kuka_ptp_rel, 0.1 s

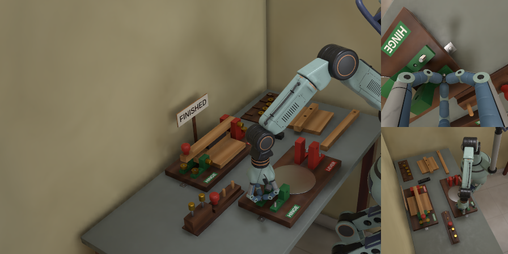R joints -43 32 89 -9 51 47, 384 371 51, 0 0 -100, 100 3 0, 9, tips 0 -14 133, 11 5 132, -11 6 132. Torso joints 181. Base. Camera 45 1612 1150, 36 -77 -52, -92 -37 -9

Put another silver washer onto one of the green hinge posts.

PTP_REL {A1 0.05, A2 0.28, A3 0.10, A4 -0.04, A5 -0.39, A6 0.03}
GRIP(0.0)
